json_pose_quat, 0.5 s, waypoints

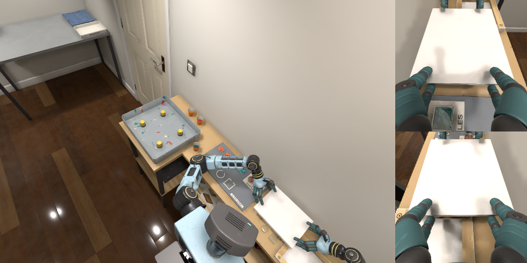R 519 -203 76, -6 71 -70, 100 9 0, 100, tips 19 -58 131, 19 58 131, -19 58 131, -19 -59 131. L 499 48 78, 6 -71 -70, -100 -9 0, 100, tips 19 58 131, 19 -58 131, -19 -58 131, -19 59 131. Base. Camera -117 -17 1174, 39 46 -79, 82 -56 8
{"right": {"position": [0.519, -0.203, 0.076], "rotation": [0.282, -0.623, -0.681, -0.261], "gripper": 0.100, "thumb": [0.019, -0.058, 0.131], "index": [0.019, 0.058, 0.131], "middle": [-0.019, 0.058, 0.131], "ring": [-0.019, -0.059, 0.131]}, "left": {"position": [0.499, 0.048, 0.078], "rotation": [0.259, 0.681, -0.623, 0.284], "gripper": 0.100, "thumb": [0.019, 0.058, 0.131], "index": [0.019, -0.058, 0.131], "middle": [-0.019, -0.058, 0.131], "ring": [-0.019, 0.059, 0.131]}, "base": [0.000, 0.000, 0.000]}

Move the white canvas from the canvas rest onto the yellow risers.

{"right": {"position": [0.478, -0.105, 0.127], "rotation": [0.287, -0.625, -0.676, -0.264], "ring": [-0.019, -0.058, 0.131]}, "left": {"position": [0.465, 0.136, 0.128], "rotation": [0.264, 0.677, -0.624, 0.288], "ring": [-0.019, 0.057, 0.132]}}
